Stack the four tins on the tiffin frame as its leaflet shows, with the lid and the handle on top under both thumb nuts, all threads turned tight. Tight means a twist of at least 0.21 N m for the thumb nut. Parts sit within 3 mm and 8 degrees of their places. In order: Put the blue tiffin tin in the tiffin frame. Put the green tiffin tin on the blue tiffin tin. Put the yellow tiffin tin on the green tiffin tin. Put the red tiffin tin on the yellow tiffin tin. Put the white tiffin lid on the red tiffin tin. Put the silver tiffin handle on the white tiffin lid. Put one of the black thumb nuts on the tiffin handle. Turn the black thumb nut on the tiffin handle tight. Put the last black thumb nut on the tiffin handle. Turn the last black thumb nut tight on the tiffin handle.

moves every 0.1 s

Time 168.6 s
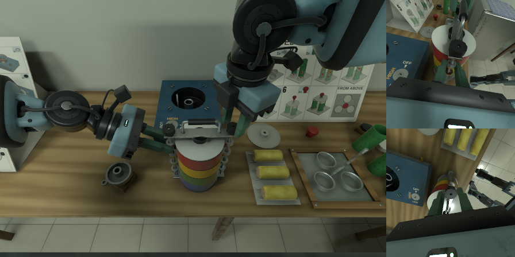C550 R520576313500600500552500415034e594513291 L487590312587550501501500400021e376536277 E500550

R500489499500500500500
R500476500500498500500
R500478500500481500500
R500491500500459500500e500502501
R500500500500447499500
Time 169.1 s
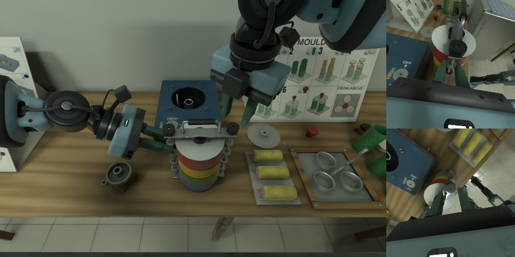C550 R520568313500600500582500442034e594512290 L487590312587550501501500400021e376536277 E500550

R500500500500445499500
R500500500500445500500
R501500500500445500500
R501501500500444500500e502510503
R500501500500444500500
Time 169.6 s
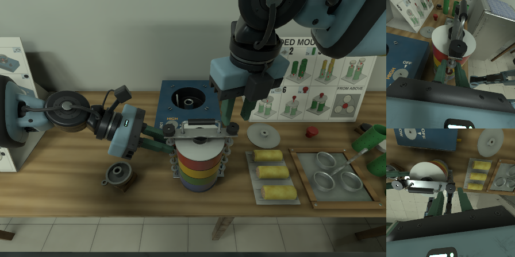C550 R520569313500600500591500542034e595518293 L487590312587550501501500400021e376536277 E500550

R500500500500444500500
R500500500500444499500
R500500500500445499500
R499500500500445500500e500507502
R500500500499444500500
